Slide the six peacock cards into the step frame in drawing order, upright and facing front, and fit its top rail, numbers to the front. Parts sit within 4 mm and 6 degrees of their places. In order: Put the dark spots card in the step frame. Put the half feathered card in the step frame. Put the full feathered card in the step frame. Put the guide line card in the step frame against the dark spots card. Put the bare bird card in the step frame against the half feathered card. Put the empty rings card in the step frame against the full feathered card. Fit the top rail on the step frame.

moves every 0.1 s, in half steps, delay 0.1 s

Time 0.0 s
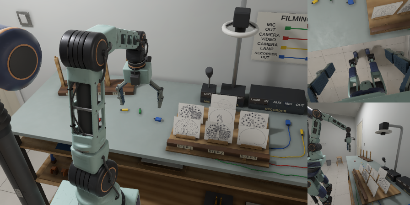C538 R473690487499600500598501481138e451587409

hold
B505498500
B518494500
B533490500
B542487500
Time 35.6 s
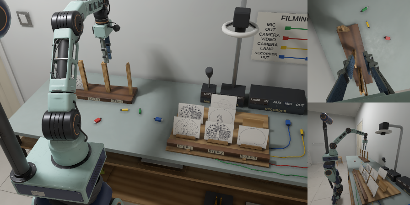C538 R427693593498600495477495403029e415611510

R596514452492500501500
R594518452492502501500
R594520454492502501500
R592526454492502503500
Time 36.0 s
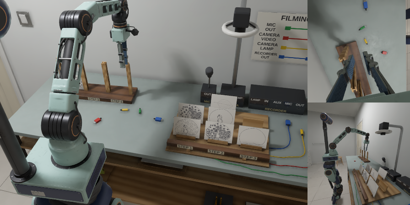C538 R451696581497599489476489404029e423610507

R592528454494502503500
R592530454494500501500
R592530454492500501500
R595532456492502501500
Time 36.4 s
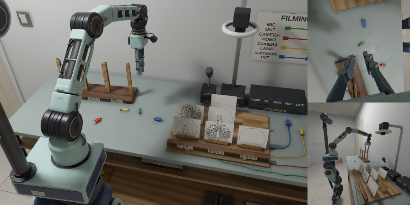C538 R471702571495599485475484404029e433613507

R594532454492502501500
R593530456494500501500
R591530456494500501500
R592532454494502501500
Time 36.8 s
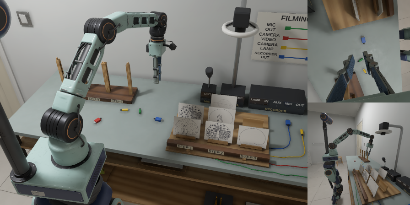C538 R492709561493598479475478406029e444620508

R593532456494502501500
R593530456494500501500
R592532454492500501500
R590534454492502501500
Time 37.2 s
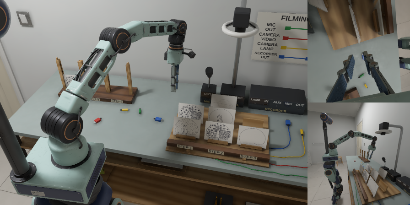C538 R510715552492597475474474407029e456631508

R583536459494502499500
R555538467
R526538478498500500500
R507524489
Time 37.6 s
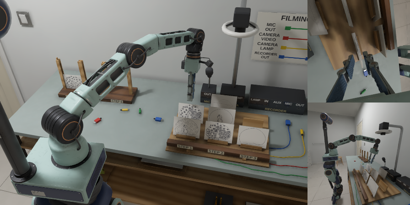C538 R528723543491595471473469409029e468645507

hold
hold
hold
R499518494500498498497
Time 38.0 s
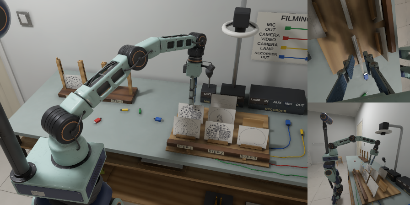C538 R530727540491595470473469409029e469647506

R497536490502498498491
R497542488
R497536490
R499522494
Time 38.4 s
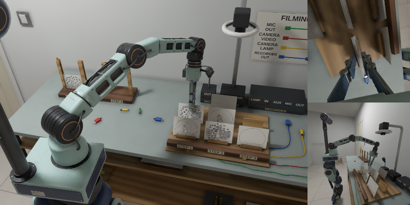C538 R530733539492595471474470408020e468645506

R500506498
hold
R500500500500500500480
hold
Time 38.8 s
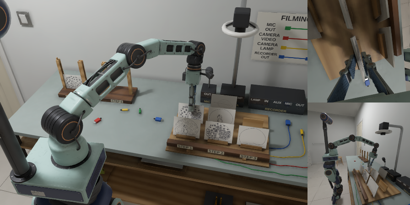C538 R529736538492595471474470408020e468645507

hold
hold
hold
hold
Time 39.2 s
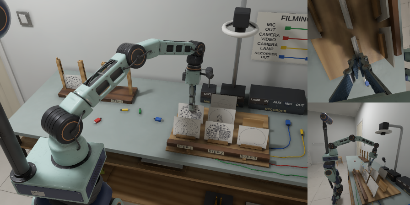C538 R529736538492595471474470408004e468645507

hold
hold
R500478502502500500500
R500454504506500499500
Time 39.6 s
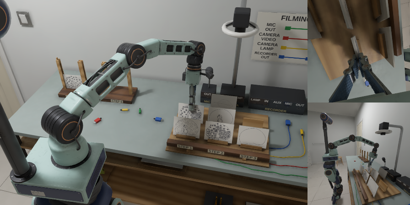C538 R529735538492595471474470408003e468645507

R497432492516500497500
R492422479528500494500
R478410478533500491500
R463412487531500491500
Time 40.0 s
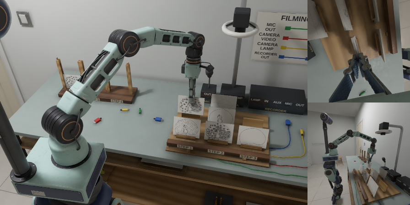C538 R529723536495598482473482405003e463628500

R441428511522500494500e443410445
R423448533510500499500
R414464548
R412472552500500502500
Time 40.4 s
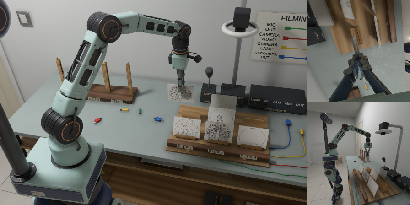C538 R515706540500600500473500404003e450607488

R412474554
R412472554500498500500
R412472554
R412474552
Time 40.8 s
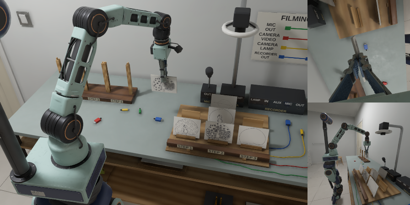C538 R495700551501600500473500404003e439602489

R412474552500498502500
R412474552
R412472554
R412472554
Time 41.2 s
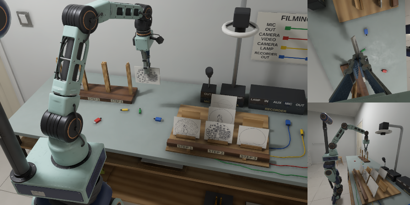C538 R478694561500600500474500403003e431600491

R412474554
R412474554
R412472554502498500500
R414474552
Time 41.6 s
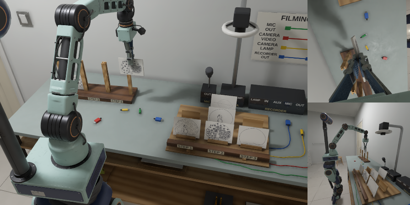C538 R456688575500600500474500403003e424600494

R412476552500498502500
R410478554
R410482556
R410484554
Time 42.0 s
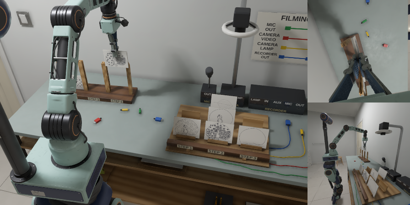C538 R437682586500600499476499403003e418603500

R410488554502498500500
R410492556
R410496556
R412498554
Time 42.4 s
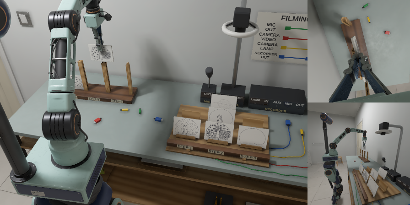C538 R417680598500600500477500403003e411610509

R429500542
R452502528
R475502514
hold
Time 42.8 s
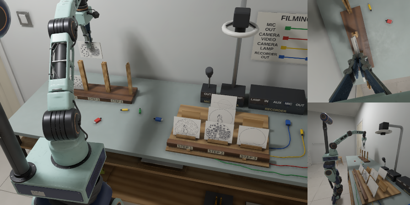C538 R404680606500600500477500403003e405621519

hold
hold
R500514500500498500500
R500530500
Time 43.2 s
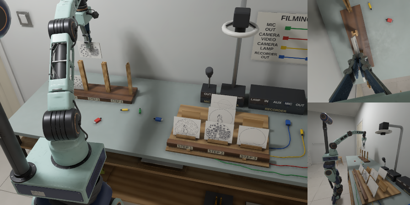C538 R403680606500600500477500403003e405622519

R500534500
R500532500
R500534500
R500542500
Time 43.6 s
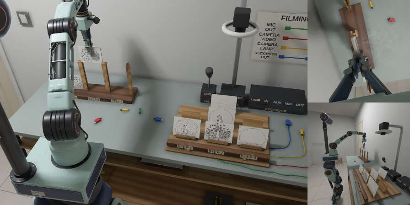C538 R403688606500600500477500403003e405621518

R502562500
R500582500
R500590502
R500590502500498500500
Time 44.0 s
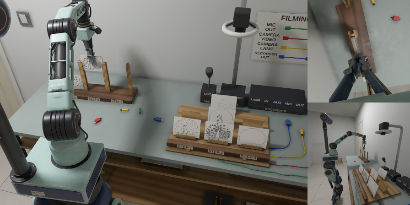C538 R403703606500600500477500403003e404622519

R500590500
R500590500e505520514
R500586500
R502578500
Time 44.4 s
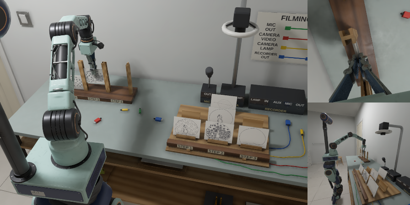C538 R403723606500600500478500402003e404626522

R500558500
R500534500
R500514500
hold
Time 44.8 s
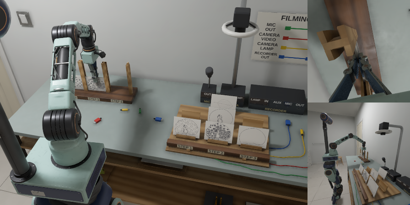C538 R403733606500600500478500402003e405630524

hold
R500502500500500500510
hold
hold
R500500500
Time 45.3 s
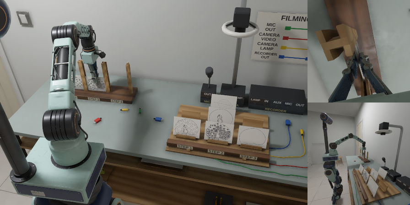C538 R403734606500600500478500403014e404631525

R500490500500500502505
R500476500
R500466500500500500505
R500468498
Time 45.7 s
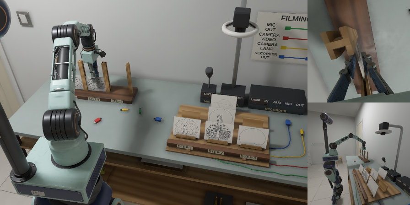C538 R403731606499600500478500403021e405630524

R503472490500500500503
R508480477
R513482461500500500505
R517478444498500500500
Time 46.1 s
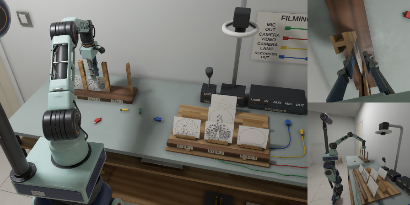C538 R404726605500600500478500402029e405625521

R523476438498500500503
R529480439
R537484443496502500500
R549488444
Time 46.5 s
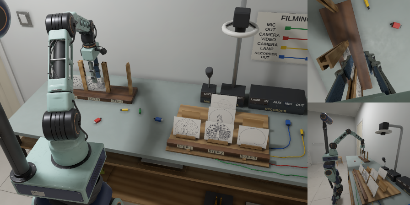C538 R408721593500600500478500402037e407613512

R567494444494502501500
R583498443494502501500
R594502444494502501503
R596502446494502501500
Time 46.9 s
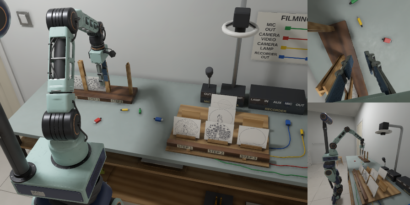C538 R423719579499600497476497403037e412606504

R596502450494502501500
R598502449494502501500
R596502452494502501500
R596502450494502501500e545502488
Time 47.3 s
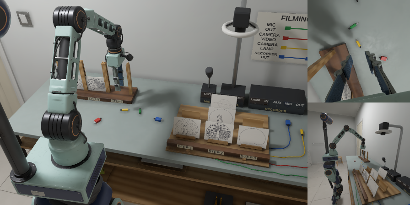C538 R444719568498600494475493403040e421604500

R596502452494500501500
R598502451494500501500
R598502451494500501500
R598504451494500501500
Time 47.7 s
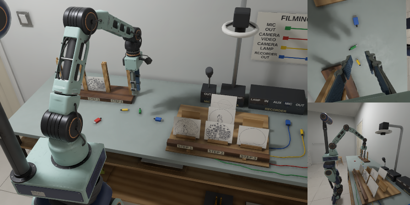C538 R465720557497599490475489404040e430605498

R596502452
R596502448496500500500
R594502446494500501500
R596504446494502501500
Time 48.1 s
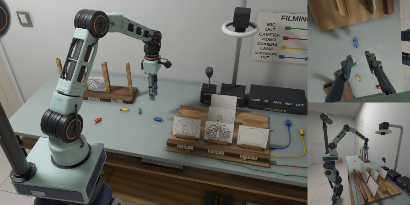C538 R487720546496599486475486404040e440607496

R594504444496502500500
R593502442496500500500
R591502440494500501500
R591502442
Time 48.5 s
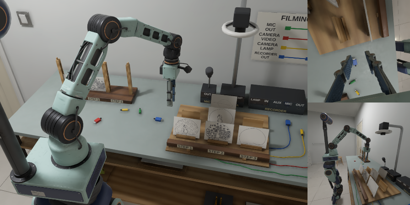C538 R507721533495598483474482405040e450612495

R591504440496502500500
R591504438494502501500
R591504440
R593504440496500500500
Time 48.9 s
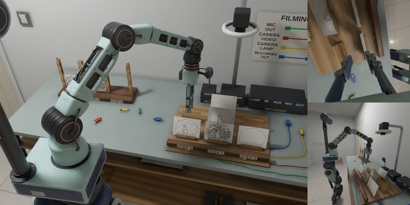C538 R527722520493598479474478406040e462620493

R591502442496500500500
R594504444494502499500
R580504451
R561504465498500500500
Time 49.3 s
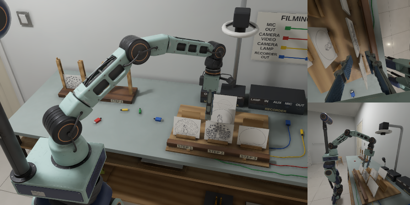C538 R548722507492597476473475407040e475632489

R540502478
R517502492498500498500
hold
hold
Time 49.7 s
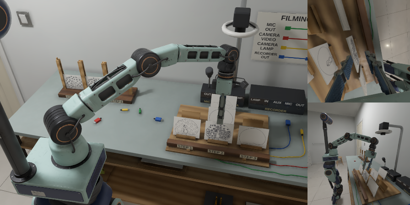C538 R557723501492597475473474407040e482642486

hold
R502516500502500500500
R502532502502500500496
R500542500
